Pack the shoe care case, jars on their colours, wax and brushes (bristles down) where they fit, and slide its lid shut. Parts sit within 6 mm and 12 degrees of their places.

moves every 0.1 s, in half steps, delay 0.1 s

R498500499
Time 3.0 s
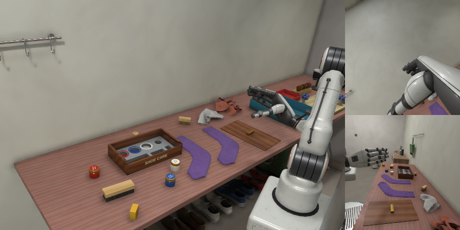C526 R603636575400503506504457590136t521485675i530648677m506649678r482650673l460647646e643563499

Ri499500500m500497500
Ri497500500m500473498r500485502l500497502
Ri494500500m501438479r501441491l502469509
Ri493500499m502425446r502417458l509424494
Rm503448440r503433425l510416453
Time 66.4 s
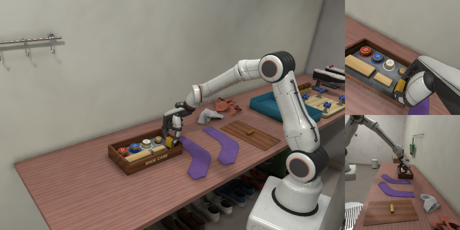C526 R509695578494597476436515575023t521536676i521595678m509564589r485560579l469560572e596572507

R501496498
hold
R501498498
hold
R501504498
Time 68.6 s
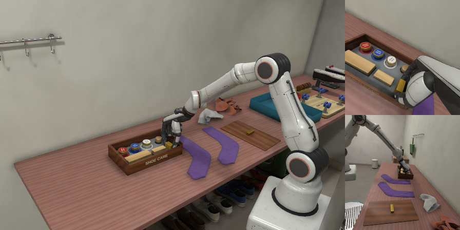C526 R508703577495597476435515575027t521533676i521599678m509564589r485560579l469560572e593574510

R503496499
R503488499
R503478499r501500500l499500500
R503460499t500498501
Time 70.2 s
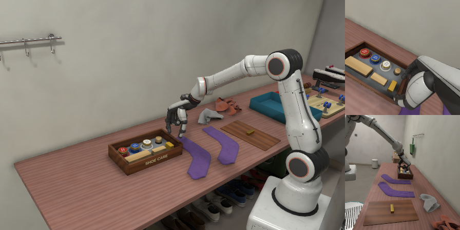C526 R514686580495597475435515575039t521525677i522608678m509562607r486557594l469556583e601569505

Rt500472501i506531501m497535559l501499501
Rt501471499i508531498m499567560
Rt500477497i509517498m502577536
Rt500486497i506510498m503543512
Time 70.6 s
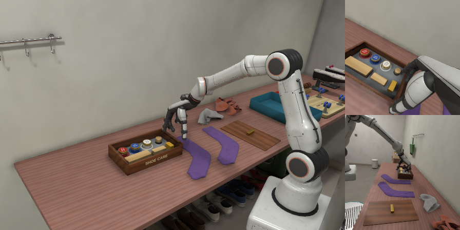C526 R514686580495597475435515575124t521490677i531645678m507627678r486557594l470555584e601569505

Rt500494498m502522500
hold
R504498500t500502501i500495501m500499499
R511496505t500508501i500489501m500490500
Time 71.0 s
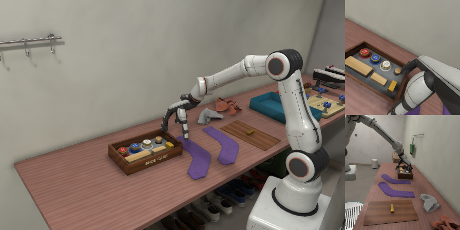C526 R514686580495597476435515575136t521485675i534647677m509647678r486557594l470555584e601569505

R522496510502498501500t500513501i500485501m500488500
R539496517504498500500t500513501i500488500m500488500
R553496523505500498500i500489500m500488500
R567494527506500496500i500489500m500488500
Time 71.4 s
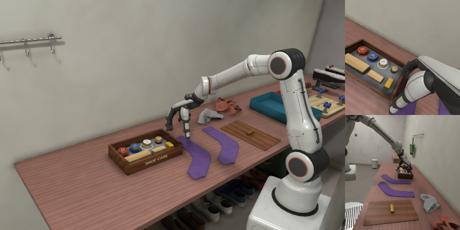C526 R522686584495597478435514574107t521501678i533629678m509630678r486557594l470555584e604567505

R570494530506498496500t500503498i500489500m500488500
R575494533506498496500t500509499i500489500m500488500
R576496535506498496500t500511500i500489500m500488500
R577494534508498497500t500512500i500488500m500488500
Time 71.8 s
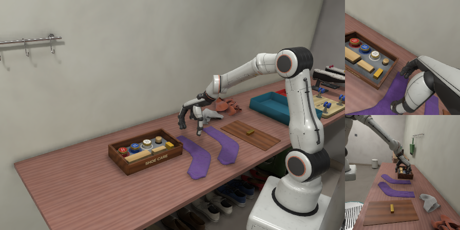C526 R538685592498598483434511574084t521509677i533614678m509614678r486557594l470555584e610566504

R577496534509498495500t500512500i500488500m500488500
R575496533507498494500t500511500i500488500m500488500
R577496534507498494500t500511500i500489500m500489500
R576496535507500494500t500511500i500494500m500495500
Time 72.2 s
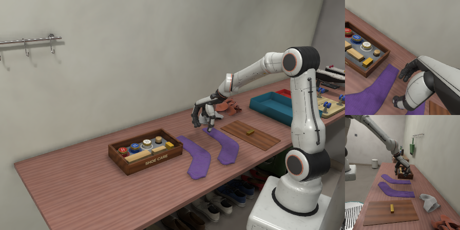C526 R555684600501599488433509574053t521523677i533598678m509598678r486557594l470555584e615565504

R574498535508500497500t500511500i500496500m500497500
R573500532508498497500t500511500
R577498534507498494500t500501499i500498499m500497499r500500499
R577498534507498494500t500506499i500496499m500495499r500500497l500500498
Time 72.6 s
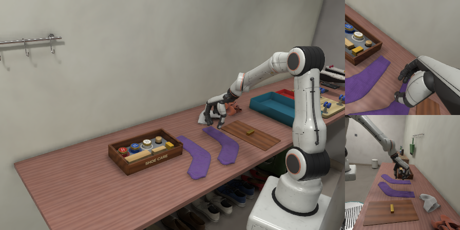C526 R572684608503600494433507574038t522535676i533594678m509595678r486557594l470555584e619565505

R575500533509498495500t500503500i500501500m500499500r499500500l500500501
R576502535509500495500t500506500i500499500m500499500r499500500l500501500
R574502535506500496500t500499501i500502501m500503501r500500501l500500501
R574502535506498496500t500500501
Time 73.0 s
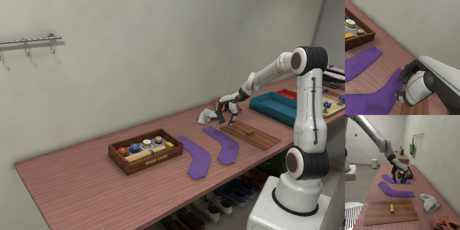C526 R588685616506600499432505573033t522539676i533593678m509593678r486557593l470556584e624565508

R575504533509498495500t500499500
R575506533509498495500
R573506532509498495500
R575510533509500495500
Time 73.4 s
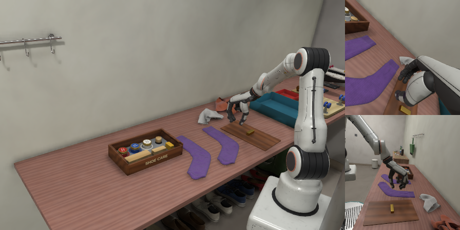C526 R605686624509599505431503572035t522538676i533594679m509595678r486557594l469555584e628567512

R573514532508500497500
R569518532506498496500
R563524530506498496500
R555528524506500496500
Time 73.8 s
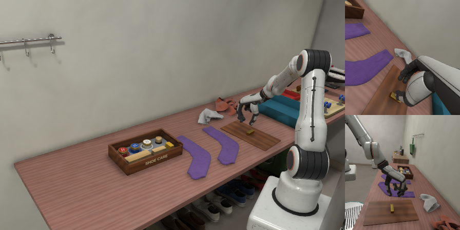C526 R621691632511599510430501572035t522538676i533594679m509595678r486557594l469555584e633571518

R545530517506500496500
R526528511
R511524505
R503512499
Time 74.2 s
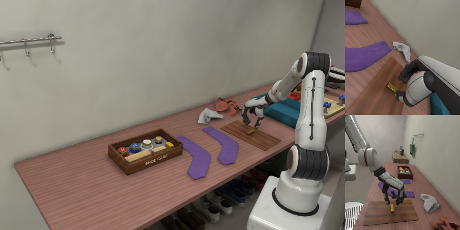C526 R628697635512599512430500571035t522538676i533594679m509595678r486557594l469555584e635574523

R499502497
hold
hold
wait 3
R497498497
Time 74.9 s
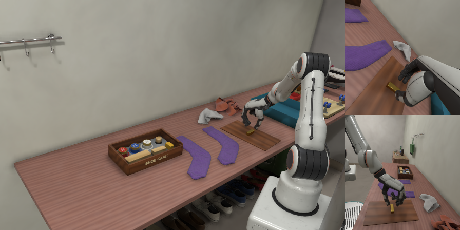C526 R628698635513598512430500572035t522538676i533594679m509595678r486557594l469555584e635574523

hold
hold
hold
R501508498
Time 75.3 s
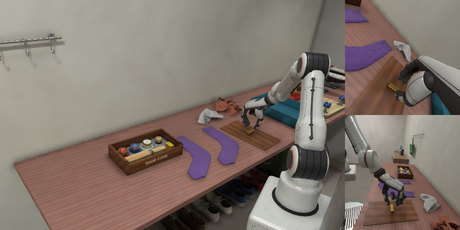C526 R627698635513598512430500572035t522538676i533594679m509595678r486557594l469555584e635574523

R502520496501502498500t500503500i500496499m500496499
R500534496t500502500i500497499m500498499
R497540497t500507499i500495499m500496499r500501498l501500498
R501534498t500499500i500501500m500501500r500500501l501500500
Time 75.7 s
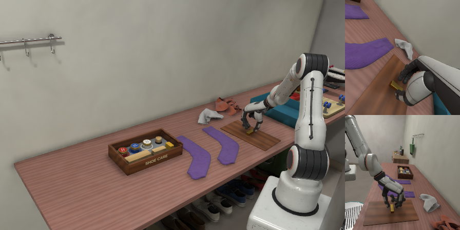C526 R627705635514598512431501572029t522541676i533591678m509592677r486557593l470555584e635576526

R501520498t500505499i500498500m500498500r500500499l500500499
R501508498t500499501i500501501m500499501r500500501l500500501
Rt500503500i500499500m500499500
Rt500509498i499496499m500496498r500501497l501501497
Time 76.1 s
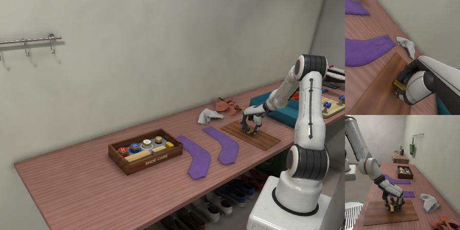C526 R627708635513598512431501572026t522543676i533590678m509591678r486557593l470555584e636577527

Rt500499500i500501500m500501500r500500501l500500501
Rm500501501r500500501
Ri501502501
Ri501498501m500496501
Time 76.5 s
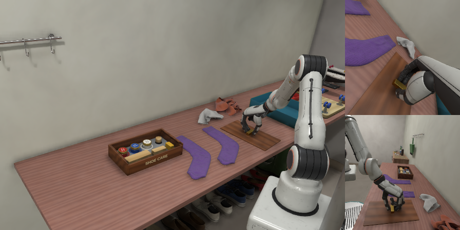C526 R628708635513598512431501572026t522543676i533589677m509591678r486557594l469555585e636577527

Rm500495500
Ri500495500m500494500
Ri500494500m500494500
Ri500494500m500494500
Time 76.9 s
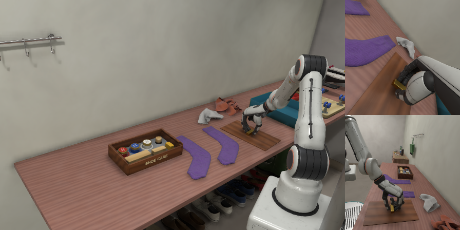C526 R627708635513598512431500572020t521542676i534584678m509584678r486557594l469555585e636577527

Ri500494500m500494500
Ri500493499m500499499
Ri500493499m500501499
Rt500509498i499497498m500495498r500500499l501500499
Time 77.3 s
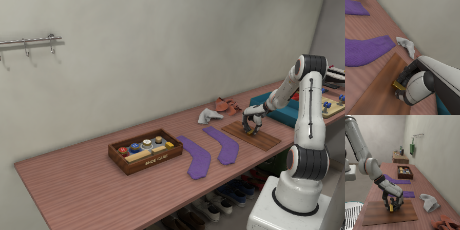C526 R627707635513598512431500572018t522541677i535579679m509581678r486557594l469555585e636577527

Rt501520495i498493497m499490497r500500496l501501496
Rt502529491i497488495m499487494
R499500497t503528491i497487495m499487494r500500496l501501496
R499492497t503528491r500500496l501501497
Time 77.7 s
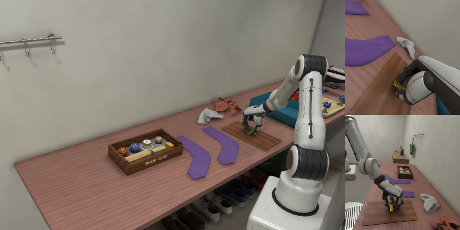C526 R628708635513598512431500572014t521543676i534578678m509579678r486557589l470557581e636577527

R497478497i497487495m499487494r500500496l501501497
R488460488500496500500r499501496l500501497
R474444474500490500500r499501496l500500497
R457444457500484500500r500501496l500501497
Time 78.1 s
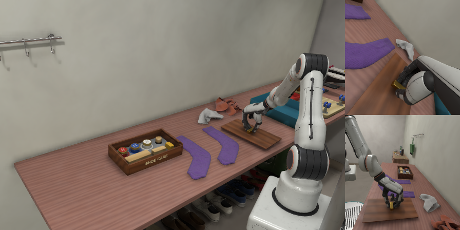C526 R625700632513598513428500570014t521543676i534579678m509579678r486558584l470558576e634573522

R441450444500478500500
R432460436500476500500r500501497l500501497
R427466431497474501500
R428472429497474501500m499486493r499502498
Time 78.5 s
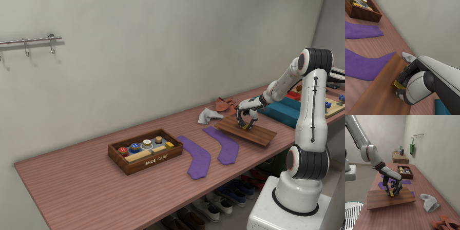C526 R611691619511598516417500556014t521543676i534579678m509579678r486559580l469559573e630566511

R426476429497474501500
R426478429497472501500
R426482431497472501500
R426484431499472502500
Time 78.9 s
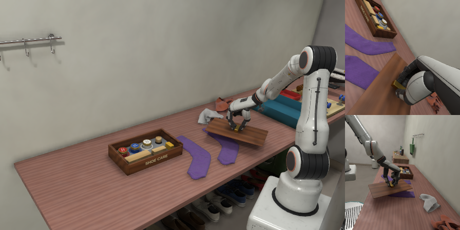C526 R594687604508598517408501538014t521543676i534579678m509579678r486560580l469559572e627562501

R424486428499472502500
R426488429497474501500
R424488428497472501500
R426490431497472501500
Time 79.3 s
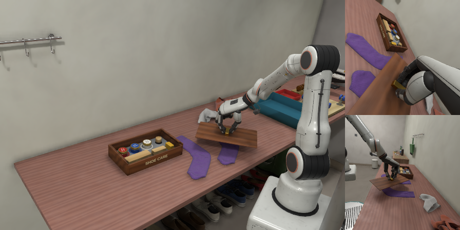C526 R578684589505598519402501518014t521543676i534579678m509579678r486560580l469559572e625560493

R424492428497472501500
R426492429499472502500
R426492431498472504500
R424494428497472503500
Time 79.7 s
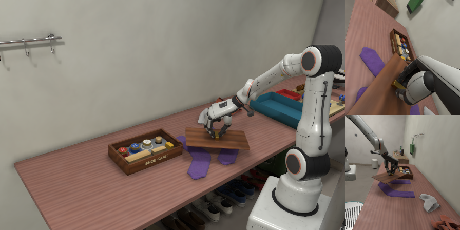C526 R561683574501598519400501497014t521543676i534579678m509579678r486560580l469559572e623559488

R424496430497472501500
R426498431499474502500
R426498431499474502500
R426500429498472504500
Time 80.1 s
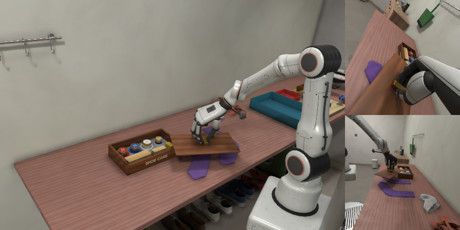C526 R544683558497598519403502477014t521543676i534579678m509579678r486560580l469559572e620559486

R426502431497472503500
R426504431497472501500
R426504431499472502500
R426508431498472504500
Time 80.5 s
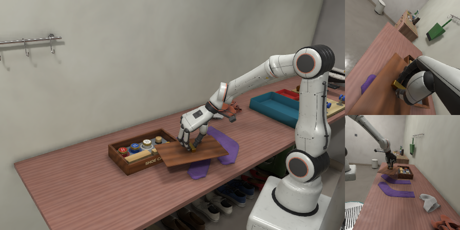C526 R528684543494598517410502457014t521543676i534579678m509579678r486560580l469559572e615560487

R427510433498474504500
R432518436497474501500
R441522446499478502500
R462524466498486504500
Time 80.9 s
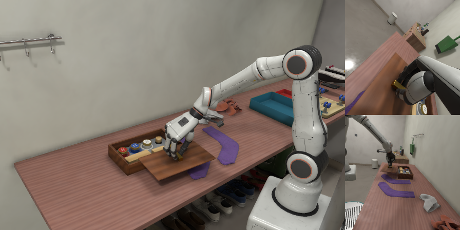C526 R513688529491598516419502441014t521543676i534579678m509579678r486560580l469559572e607562490

R483524484
R496518494498498504500
hold
hold
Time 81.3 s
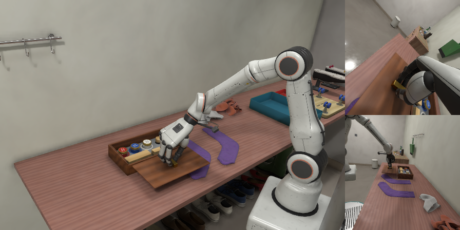C526 R510692527489598515421501438014t521543676i534579678m509579678r486560580l469559572e603563491

hold
hold
hold
R504498502
hold
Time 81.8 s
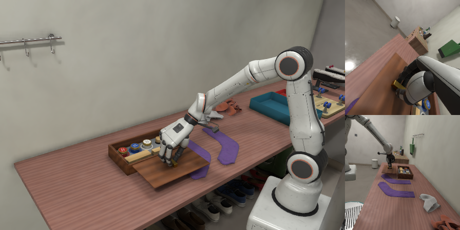C526 R510692527489598515421500438014t521543676i534579678m509579678r486560580l469559572e604563491

hold
hold
R493498501496498498500
R485500504494498498500
R484500511
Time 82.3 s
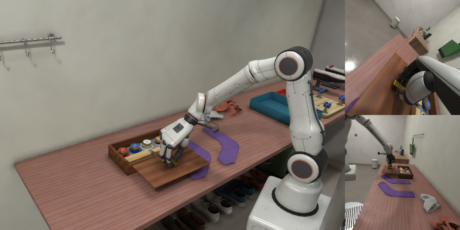C526 R509693527490599513422500438014t521543676i534579678m509579678r486560580l469559572e601564493

R487498514
R488498517499500502500i497488496m499485493r500501499
R488502517
R489504515
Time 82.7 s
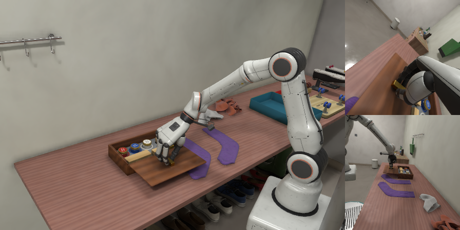C526 R506693531490599512422499438014t522543676i534579678m509578678r486560579l469559572e598566496

R490502513
R491498516
R489498519
R488496523
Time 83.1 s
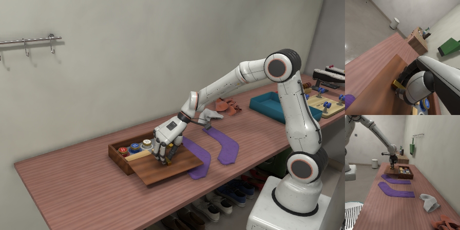C526 R503694533490599511422499438014t523544676i534580679m509578678r486561579l469559572e596568498

R489498521i497485494m498485492
R495498515
R499498508
hold
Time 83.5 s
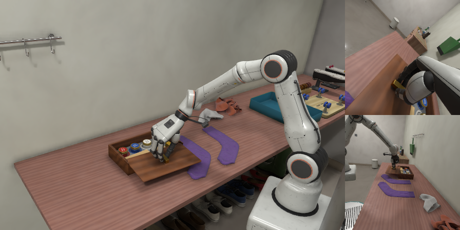C526 R501694537490599511422499438014t523544676i534580679m508578678r486561579l469559572e595569500

hold
Rt500527491i498486495
hold
R503498499
